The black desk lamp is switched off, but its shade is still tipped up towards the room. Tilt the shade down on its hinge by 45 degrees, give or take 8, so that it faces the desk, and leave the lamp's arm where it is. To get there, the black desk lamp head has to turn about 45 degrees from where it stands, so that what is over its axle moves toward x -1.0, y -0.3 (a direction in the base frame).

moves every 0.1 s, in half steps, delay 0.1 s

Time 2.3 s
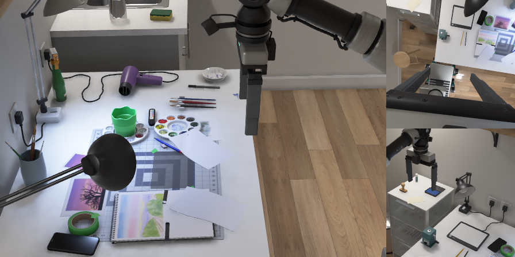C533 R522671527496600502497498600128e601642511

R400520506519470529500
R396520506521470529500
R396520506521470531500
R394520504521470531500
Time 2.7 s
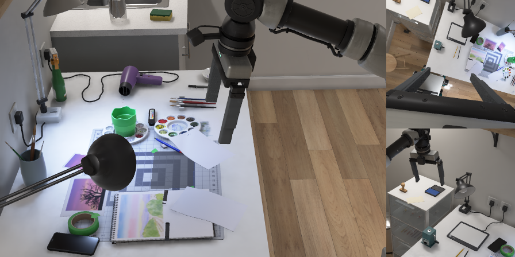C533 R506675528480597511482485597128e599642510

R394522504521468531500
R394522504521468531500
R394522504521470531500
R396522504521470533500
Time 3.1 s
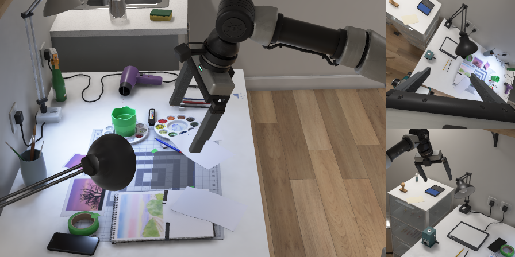C533 R488678528462591517468470590128e598643509

R396524504521470533500
R398526504521470533500
R400528504521470531500
R400530506519468531500
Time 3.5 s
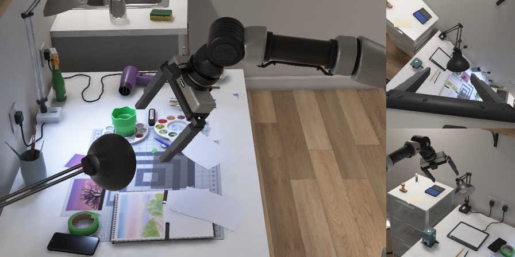C533 R471682529443580519460454579128e597643509

R412530504517470529500
R426530507515476525500
R450524506511484518500
hold
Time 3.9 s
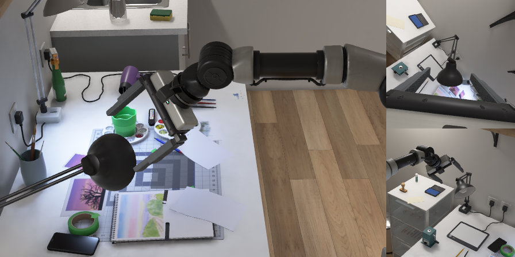C533 R456688530429569516456440567128e594644511

hold
R498500500
hold
hold
R472528507500498500483
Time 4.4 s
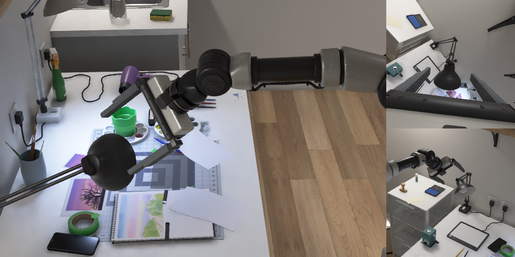C533 R454689530427567515457438565128e594644511

R445556512502498500466
R423582517
R417584517502500500489
R427572517
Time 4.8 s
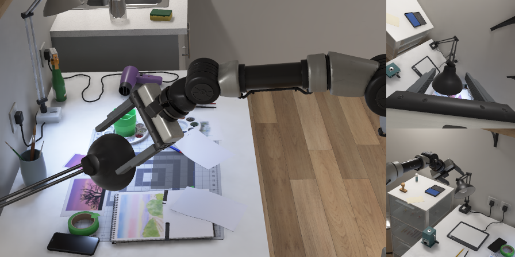C533 R447696531427567515456438565094e587647512

R437560515500500500490
R456542510
R474524505
R488510502500500502500
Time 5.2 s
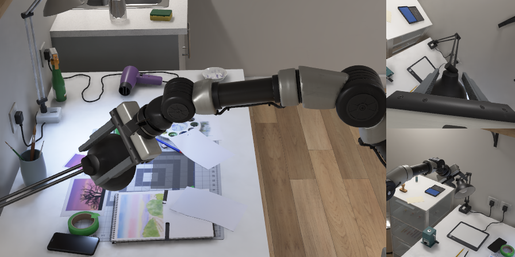C533 R436707534427567515456438565074e575654514

hold
R498500500
R500500500500500500462
hold
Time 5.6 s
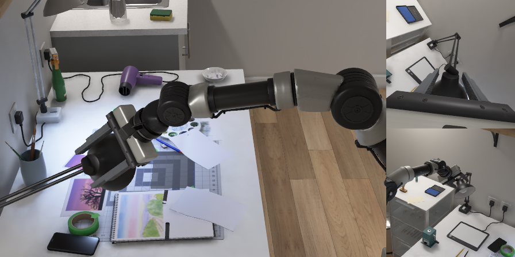C533 R434708534427566515456437565074e574655514

hold
R500500500
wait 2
R496500500495500514500
R494500500493500528500
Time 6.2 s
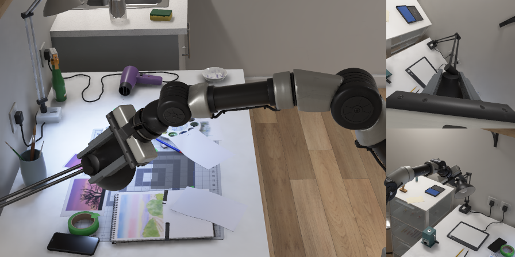C533 R434708534427567515456437565052e574655514

R490500498488500542500
R490500498488502546500
R490498498486502547500
R490498498486502547500
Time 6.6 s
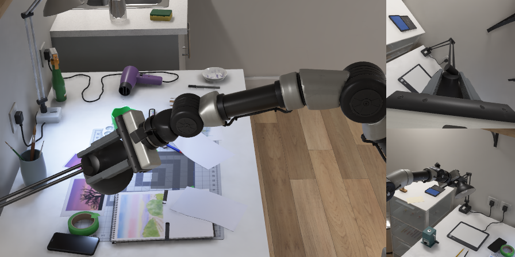C533 R433708534415552511469434568052e579652516

R490498498486502547500
R490498498486500547500
R490496500486500547500
R490496500488500546500
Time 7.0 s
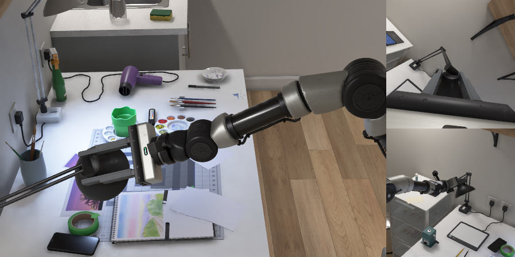C533 R432707533404527508488434574052e580652519

R492496500488502542500
R494498500491502534500
R494498502493502522500
R496500502
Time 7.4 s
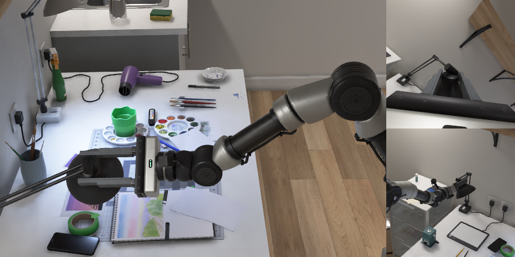C533 R431706533400503507504438579052e575655522

hold
hold
hold
R498502502500502502520
hold
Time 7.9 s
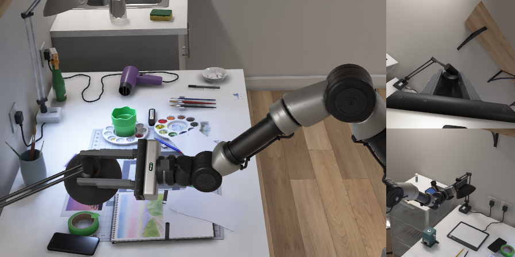C533 R431706533400499506506440579052e574656523

hold
hold
R514500499500500500540
R542502496500500500540
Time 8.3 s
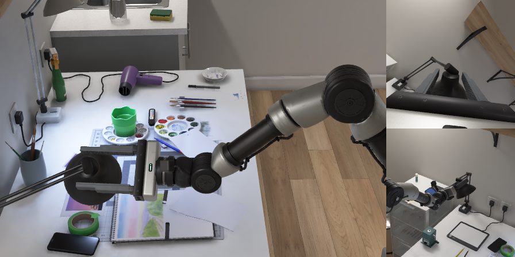C533 R431706533400498507507440579072e573657523

R578500493500500500536
R610500491
R624502491
R624502491
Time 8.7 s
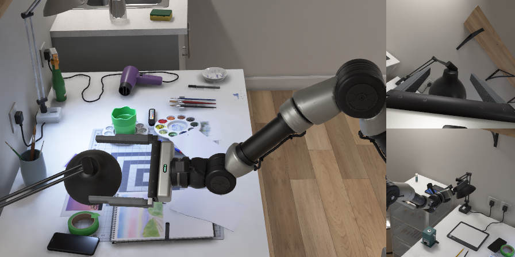C533 R441707532400498507507440579128e580652521

R598502492
R558500494
hold
hold
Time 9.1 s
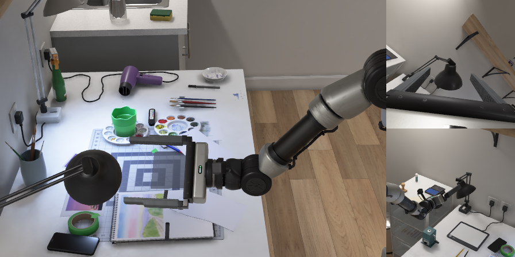C533 R459707531400498507507440579128e591646518

hold
hold
hold
hold
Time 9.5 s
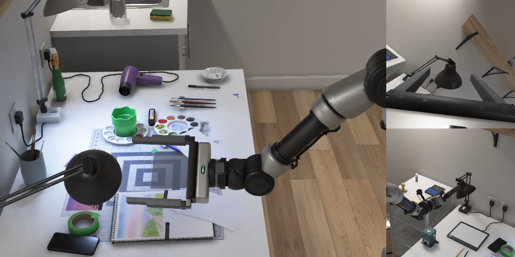C533 R459707531400498507507440579128e592646518

hold
hold
hold
hold
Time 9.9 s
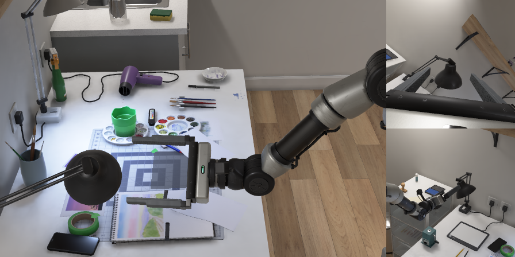C533 R459707531400498507507440579128e592646518

done
